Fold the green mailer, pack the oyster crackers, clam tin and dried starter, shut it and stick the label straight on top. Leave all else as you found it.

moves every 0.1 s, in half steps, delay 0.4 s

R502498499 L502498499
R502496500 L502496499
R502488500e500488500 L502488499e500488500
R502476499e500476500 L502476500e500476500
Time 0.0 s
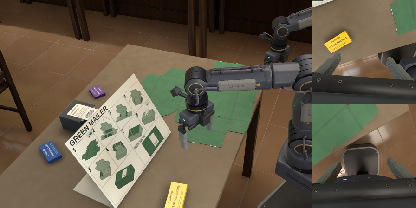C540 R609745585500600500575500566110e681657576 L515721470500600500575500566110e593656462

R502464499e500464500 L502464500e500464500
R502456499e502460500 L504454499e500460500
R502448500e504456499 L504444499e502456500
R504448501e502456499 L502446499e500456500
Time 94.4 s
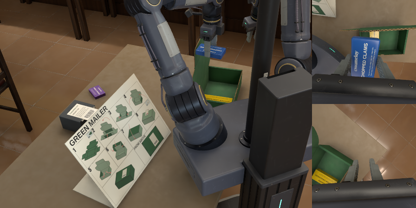C540 R590720619494597525595498532026e600611546 L538696561499600500545501589058e479614510

L530592561502494499500e537560575
L523594557502492499500
L513598555500492498500
L506594551500492500500
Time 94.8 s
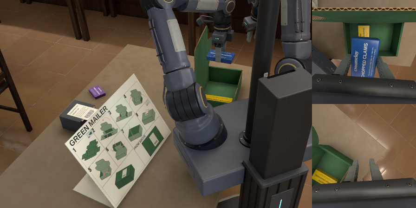C540 R590720619494597525595498532026e600611546 L549712574499600499540501591058e490623529

L502584544502494500500
L503564532502496499500
L500534516
hold
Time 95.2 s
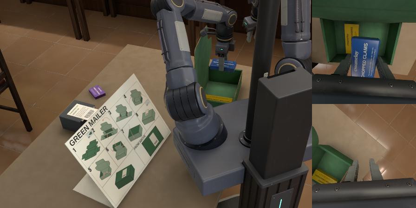C540 R590720619494597525595498532026e600611546 L553731586500600499536501593058e497635543

L498500500
hold
hold
hold
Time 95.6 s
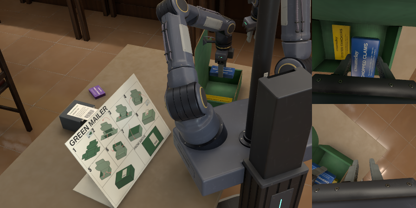C540 R590720619494597525595498532026e600611546 L553743592500600500533500594058e501643549

hold
L497500495e493506502
hold
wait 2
L500522502500498500500
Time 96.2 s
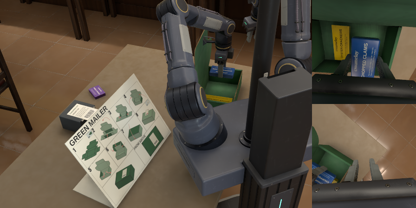C540 R590720619494597525595498532026e600611546 L553743592500600500533500594058e501644549

L499552506
L499580504500498500500
L498590500
L499582498e513552524
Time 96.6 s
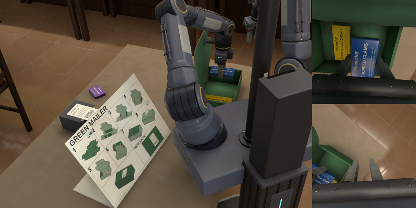C540 R590720619494597525595498532026e600611546 L553743592500600500533500594058e500644549

L499564498e505546520
L499546498
L499534498502500500511
L499518498
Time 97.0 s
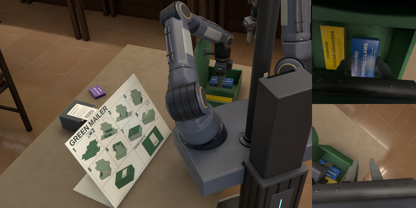C540 R590720619494597525595498532026e600611546 L553760592500600500532500595058e504652554

L500504498500500500500
hold
hold
hold
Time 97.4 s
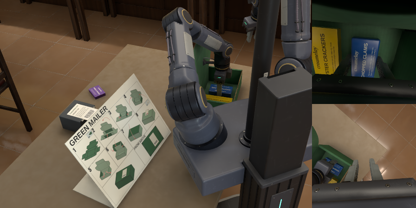C540 R590720619494597525595498532026e600611546 L553770592499600500532500595058e505660557

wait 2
L499472498
L499444498
L500414500
L501400496
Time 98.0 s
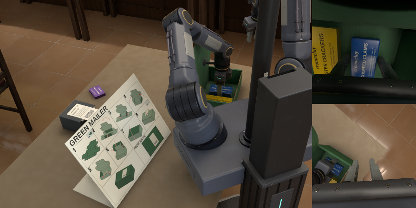C540 R590720619494597525595498532026e600611546 L553770592500600500532500595069e505660557

L499390496e478442470
L498390491500502500500e479446468
L500388484501506502500e482442463
L502388476503508505500e487442460
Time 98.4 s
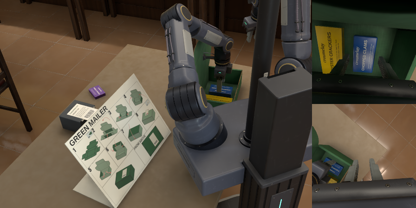C540 R590720619494597525595498532026e600611546 L553760593500600500532500595069e504654555

L498388473503508505500
L490392473503508505500
L482390473503510505500
L474392473503510505503
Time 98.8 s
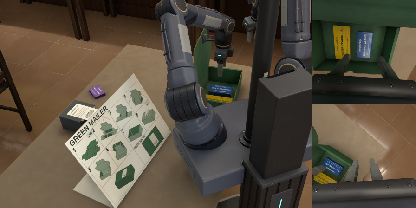C540 R590720619494597525595498532026e600611546 L553738591499600501534499594069e500641547

L463398473503510505500e469460449
L453398474503510505500e464462446
L442406478503510505500e462466445
L433410480505510505503e461468441
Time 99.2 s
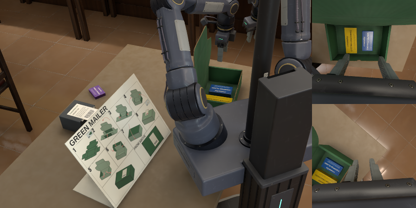C540 R590720619494597525595498532026e600611546 L551715586496600504540498592069e497629537

L422422481502508507500
L414430483503508505500
L404442487503510505500
L398452489503510505500
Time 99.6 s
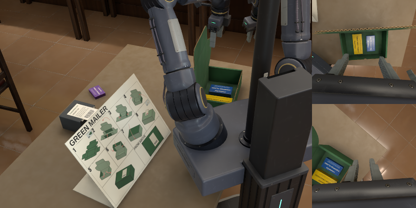C540 R590720619494597525595498532026e600611546 L542694581493600507547497588072e489620525

L393464490502510507500
L390472494504508507503
L387484497505508505500
L387492499503510505500
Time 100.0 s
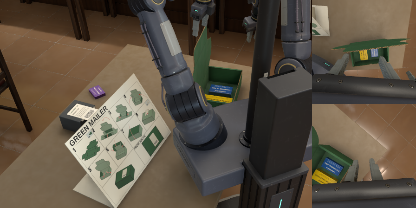C540 R590720619494597525595498532026e600611546 L524679578490599510553496585072e481615511

L388504502503510505500e474502465
L390512504505508505500e476504472
L391520506505508505500
L393526509502510507500
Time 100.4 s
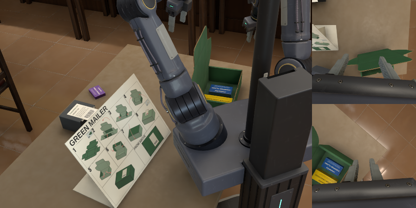C540 R590720619494597525595498532026e600611546 L502673577487598514558496581072e475612499

L395534509502510507500
L399542510505508505500
L402548513505508505500
L404554516505510505503
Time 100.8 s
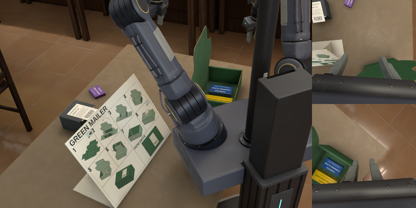C540 R590720619494597525595498532026e600611546 L478676578485597517564496577075e470613492

L407562517505510505500
L411566517505510505500
L420570517505508505500e459536525
L425574519505508505500
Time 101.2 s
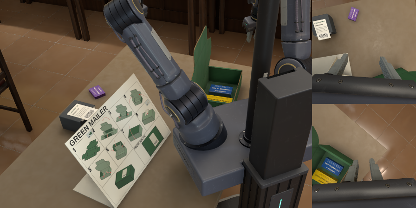C540 R590720619494597525595498532026e600611546 L457684581483596521569497572075e466615491

L431580520505510505500
L435582523505510505500
L439588524505510505500
L445590524505508505503
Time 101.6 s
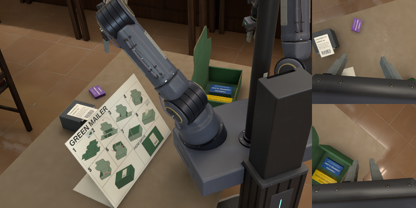C540 R590720619494597525595498532026e600611546 L438698585482595524574497567078e458621496

L453592525505508505500
L457598525503510505500e462568538
L463598526503510505500e464572537
L467594525505508505500e471570534
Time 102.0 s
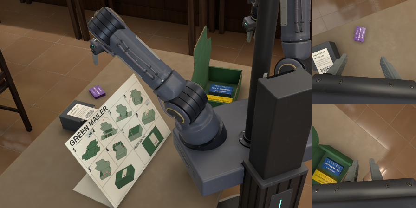C540 R590720619494597525595498532026e600611546 L423716590480594528579498561078e450630502

L474582522505506505500
L482562516503506505500
L493532511
hold
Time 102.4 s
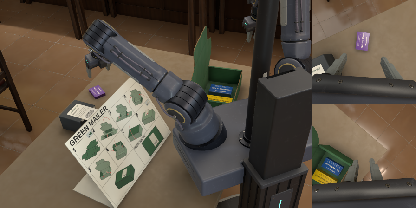C540 R590719619494597525595498532026e600611546 L414736595480593532583499556081e442644510

L502496500502500500500
hold
L500500500
L499516506
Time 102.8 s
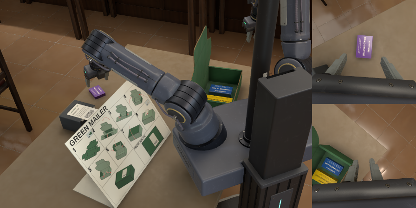C540 R590720619494597525595498532026e600611546 L409750599479592534585501552081e439654515

L495534513
L491554520
L488560524
L490558522
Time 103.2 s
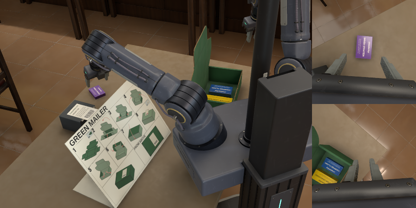C540 R590719619494597525595498532026e600611546 L409750599478591535585500552081e439654515

L492544517502500500467
L493534513
L493528511
L498518508
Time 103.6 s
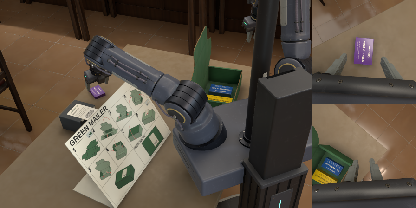C540 R590720619494597525595498532026e600611546 L407760603479591534585500552081e438663520

hold
hold
hold
L502476499
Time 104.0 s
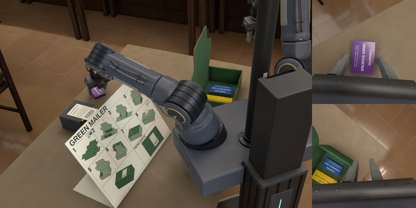C540 R590719619494597525595498532026e600611546 L405769606479591535585500552060e438672523

L505448497
L522422495e503444480
L547414491500502498500
L568416490500506500500
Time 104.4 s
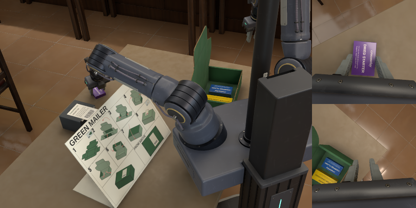C540 R590720619494597525595498532026e600611546 L405769607479591535585500552054e438672524

L583422489500506500500
L589430489498506500500
L589430489498506500500
L589430489500506500500
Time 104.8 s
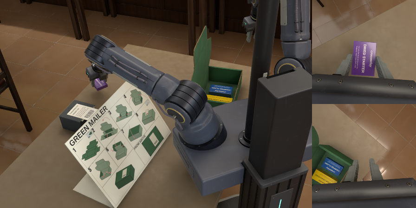C540 R590719619494597525595498532026e600611546 L411754606479591536586499551054e439662520

L589430489500506498500
L590430487500508498500
L592428487e532452479
L587432488498506500500
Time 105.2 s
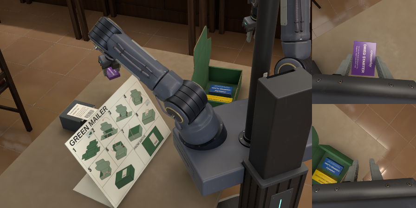C540 R590720619494597525595498532026e600611546 L429739604480591536588500548054e446645517

L587430488498506500500
L589430489500508500500
L587432488500506500500
L591428489500506500500
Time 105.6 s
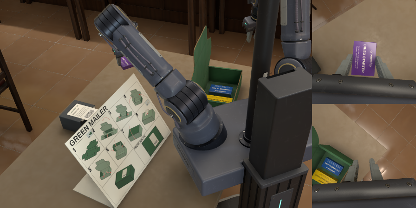C540 R590720619494597525595498532026e600611546 L448725602482591538590499544054e454632513

L589428489500506500500
L587432488500506500500
L583436489500506500500
L571444488500506500500
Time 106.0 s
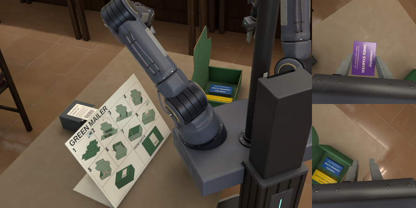C540 R590720619494597525595498532026e600611546 L466711599484591538592500539054e461624508

L556456491
L530476495e502500500
L511490498
hold
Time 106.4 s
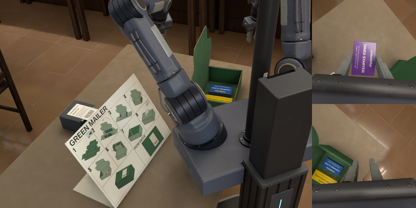C540 R590720619494597525595498532026e600611546 L484697597485591539594500535054e468618505

L500498498500502498500
hold
L500498498500500500500
hold
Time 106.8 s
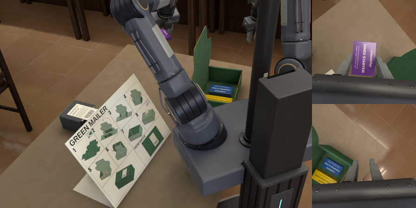C540 R590720619494597525595498532026e600611546 L489693597486591539594500534054e469617504

hold
hold
B498497505
B495490515
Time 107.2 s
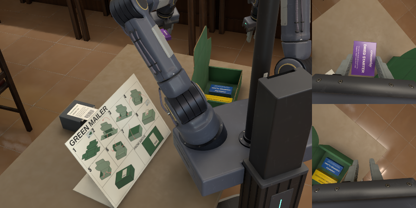C540 R590720619494597525595498532026e600611546 L489692597486591539594500534054e469617504

B492482526
B489475536
B486469546
B483463555
B481458562
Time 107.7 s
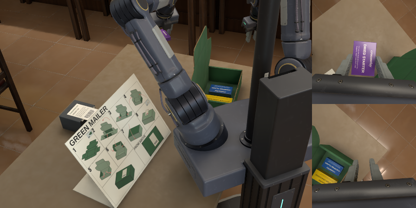C540 R588720619493597525594497534026e601611546 L488693595486591538593499536054e471617502

B479452571
B478449575
B477445580
B477444581
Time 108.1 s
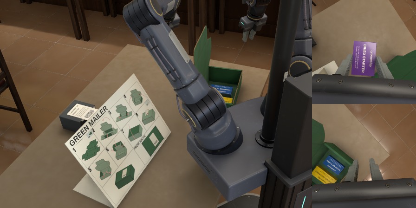C540 R585719621490597524589498546026e606611550 L488692585481591536588500547054e482617490

B477443583
B477443583
B477443582
B477447578
